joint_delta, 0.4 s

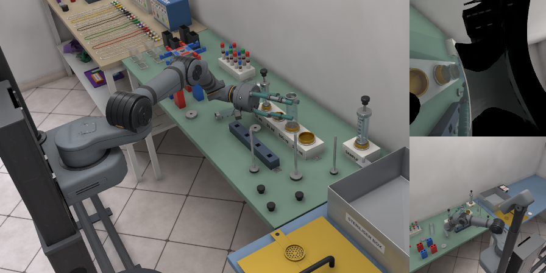R joints 17 -48 89 57 -124 111 -10, 734 -74 141, 49 -87 0, 43 24 87, 56. Torso joints 766. Base. Camera -49 -1159 1069, 31 73 -60, 87 -47 -13

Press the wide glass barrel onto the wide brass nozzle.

R512485496512523480518518 T499 B500500500
